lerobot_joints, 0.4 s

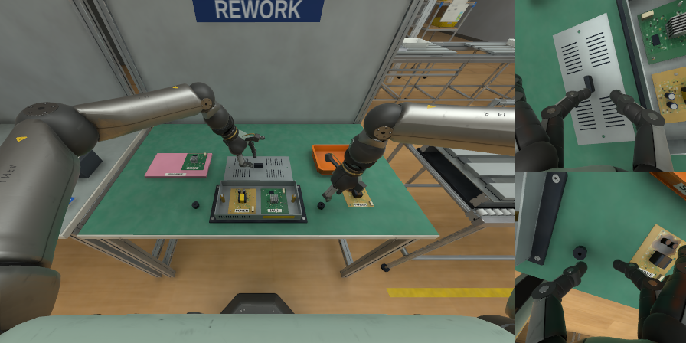R joints 113 52 -117 119 -74 3 -146, 479 -274 69, 8 -2 -100, 50 -86 5, 37, tips 0 -28 145, 23 102 129, 0 26 147, -23 99 132. L joints 95 26 -98 81 -58 15 129, 635 21 91, 10 -45 -89, -92 30 -25, 27, tips 0 24 145, 23 -102 129, 0 -21 147, -23 -103 128. Torso joints 654. Base. Head 0 48. Camera 134 0 579, 67 0 -75, 0 -100 0
{"right_j1.pos": 112.5, "right_j2.pos": 52.3, "right_j3.pos": -117.3, "right_j4.pos": 118.8, "right_j5.pos": -74.3, "right_j6.pos": 2.9, "right_j7.pos": -146.1, "right_grip.pos": 29, "right_thumb_x.pos": 0.0, "right_thumb_y.pos": -28.4, "right_thumb_z.pos": 144.8, "right_index_x.pos": 23.0, "right_index_y.pos": 102.0, "right_index_z.pos": 129.4, "right_middle_x.pos": 0.0, "right_middle_y.pos": 26.1, "right_middle_z.pos": 146.8, "right_ring_x.pos": -23.0, "right_ring_y.pos": 99.2, "right_ring_z.pos": 132.2, "left_j1.pos": 95.0, "left_j2.pos": 26.1, "left_j3.pos": -98.5, "left_j4.pos": 81.3, "left_j5.pos": -58.1, "left_j6.pos": 15.0, "left_j7.pos": 128.9, "left_grip.pos": 21, "left_thumb_x.pos": 0.0, "left_thumb_y.pos": 23.6, "left_thumb_z.pos": 144.9, "left_index_x.pos": 23.0, "left_index_y.pos": -102.4, "left_index_z.pos": 129.0, "left_middle_x.pos": 0.0, "left_middle_y.pos": -21.0, "left_middle_z.pos": 146.7, "left_ring_x.pos": -23.0, "left_ring_y.pos": -103.3, "left_ring_z.pos": 128.5, "t1.pos": 653.9, "forward.pos": 0.0, "left.pos": 0.0, "turn_left.pos": 0.0, "pan.pos": 0.0, "tilt.pos": 48.0}

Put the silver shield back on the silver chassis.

{"right_j1.pos": 113.0, "right_j2.pos": 46.4, "right_j3.pos": -119.3, "right_j4.pos": 117.9, "right_j5.pos": -72.0, "right_j6.pos": 8.1, "right_j7.pos": -150.4, "right_grip.pos": 30, "right_thumb_x.pos": 0.0, "right_thumb_y.pos": -28.9, "right_thumb_z.pos": 145.1, "right_index_x.pos": 23.0, "right_index_y.pos": 102.9, "right_index_z.pos": 128.5, "right_middle_x.pos": 0.0, "right_middle_y.pos": 26.5, "right_middle_z.pos": 146.9, "right_ring_x.pos": -23.0, "right_ring_y.pos": 103.1, "right_ring_z.pos": 128.4, "left_j1.pos": 88.8, "left_j2.pos": 20.8, "left_j3.pos": -95.3, "left_j4.pos": 63.4, "left_j5.pos": -57.8, "left_j6.pos": 23.7, "left_j7.pos": 138.6, "left_grip.pos": 22, "left_thumb_x.pos": 0.0, "left_thumb_y.pos": 23.6, "left_thumb_z.pos": 145.1, "left_index_x.pos": 23.0, "left_index_y.pos": -102.5, "left_index_z.pos": 128.7, "left_middle_x.pos": 0.0, "left_middle_y.pos": -21.7, "left_middle_z.pos": 146.9, "left_ring_x.pos": -23.0, "left_ring_y.pos": -102.9, "left_ring_z.pos": 128.7, "t1.pos": 654.9, "forward.pos": 0.0, "left.pos": 0.1, "turn_left.pos": 0.0, "pan.pos": 0.0, "tilt.pos": 48.0}
